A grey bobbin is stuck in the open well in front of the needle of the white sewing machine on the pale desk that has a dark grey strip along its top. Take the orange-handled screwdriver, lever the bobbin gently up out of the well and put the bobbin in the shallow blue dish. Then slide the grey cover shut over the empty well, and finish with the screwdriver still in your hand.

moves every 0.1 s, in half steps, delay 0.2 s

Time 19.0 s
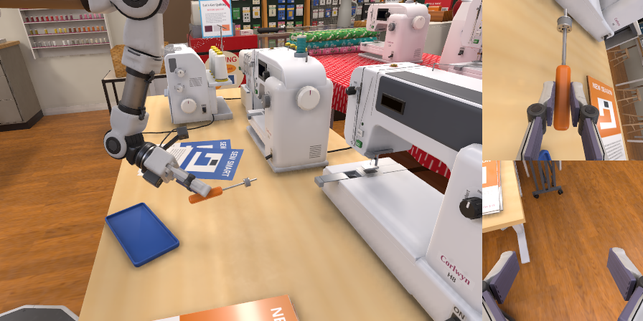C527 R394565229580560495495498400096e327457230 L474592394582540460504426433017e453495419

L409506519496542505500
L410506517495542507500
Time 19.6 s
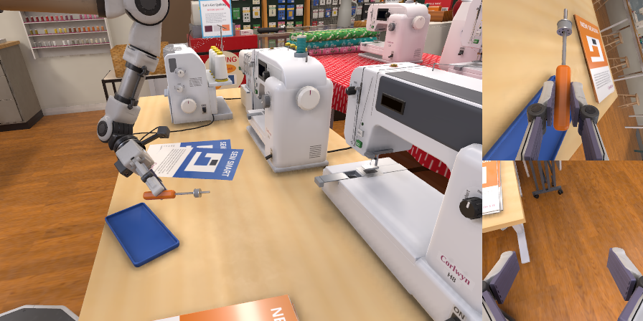C527 R394565229580560495495498400096e327457230 L449594399558542431481424438017e446499449

L394520493494528513500
L404524489495520511500
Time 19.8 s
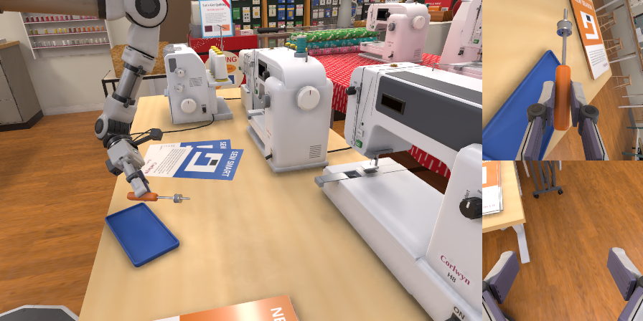C527 R394565229580560495495498400096e327457230 L439595399548543423476422442017e443500455

L421528487498512510500
L442530488499506508500
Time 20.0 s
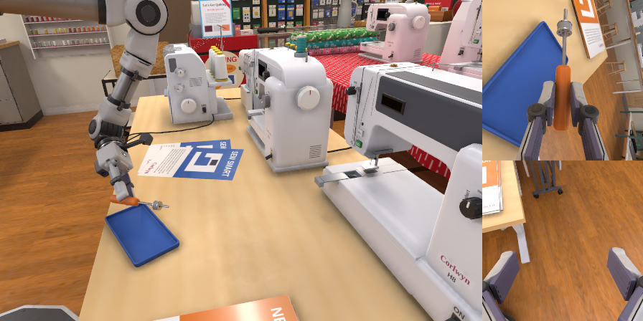C527 R394565229580560495495498400096e327457230 L429597399540543419475420445017e443504455

L461530490499502506500
L478520495498500504500
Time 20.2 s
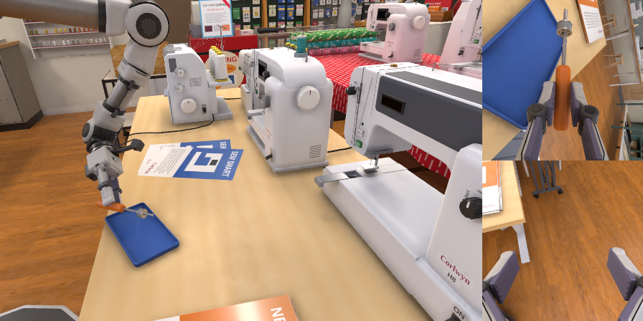C527 R394565229580560495495498400096e327457230 L422600397536544417476419447017e444509449

hold
hold
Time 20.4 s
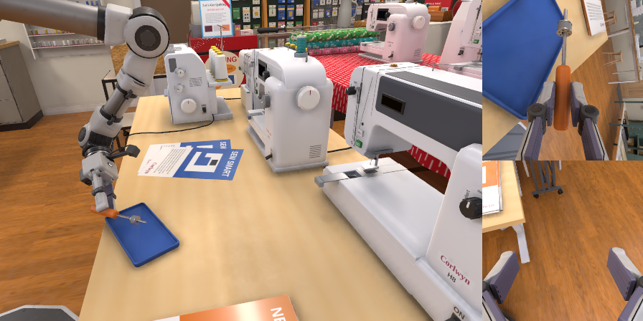C527 R394565229580560495495498400096e327457230 L419603396534544417477418447017e446514443

hold
hold
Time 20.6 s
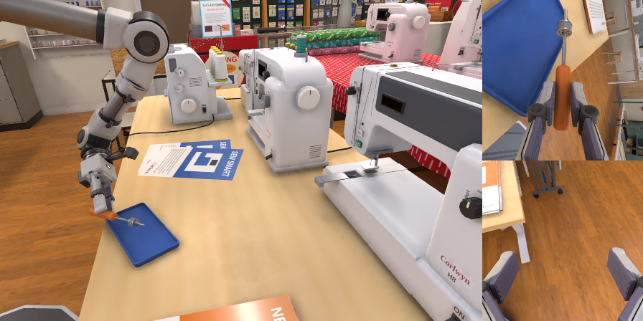C527 R394565229580560495495498400096e327457230 L418603396534544417478418447017e446517441

hold
L500500500
L502500501
hold
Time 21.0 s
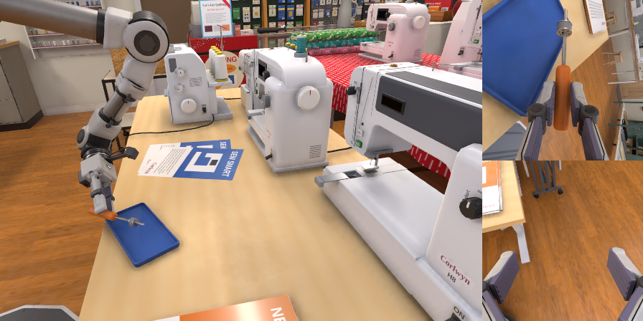C527 R394565229580560495495498400096e327457230 L418603396534544417478418447017e446516441

hold
hold
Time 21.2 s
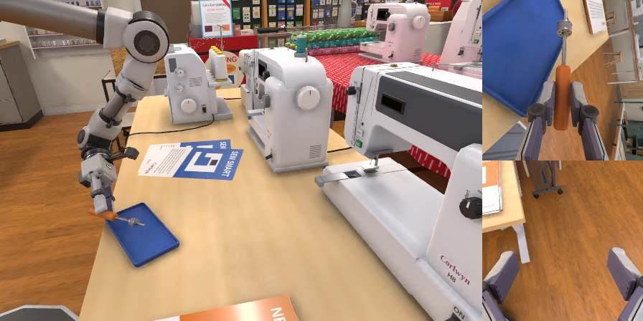C527 R394565229580560495495498400096e327457230 L419603396534544417478418447017e446516441

L497500497497496507500
L494502493493492516500
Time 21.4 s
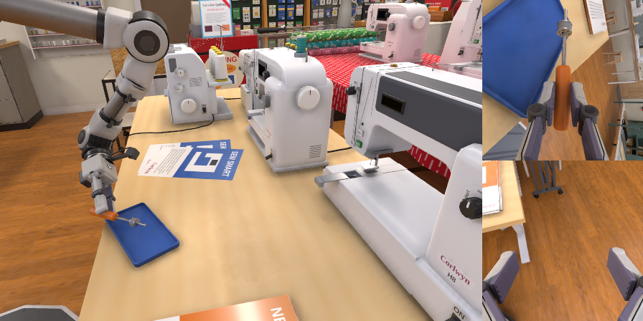C527 R394565229580560495495498400096e327457230 L419603396534544417478418447017e446516441

L494504489489486526500
L497504488486484531500
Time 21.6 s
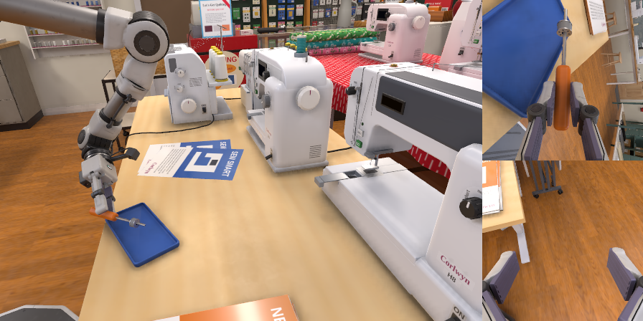C527 R394565229580560495495498400096e327457230 L419604396534544417481417448017e446516441

L497502488486482533500
L497496488485482535500
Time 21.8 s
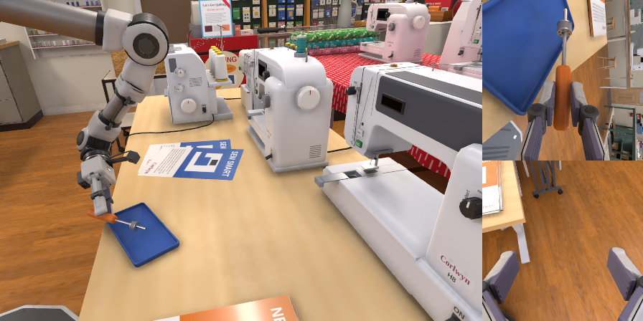C527 R394565229580560495495498400096e327457230 L418604395534544417491413451017e446518438

L499488488485482535500
L500480489485482535500
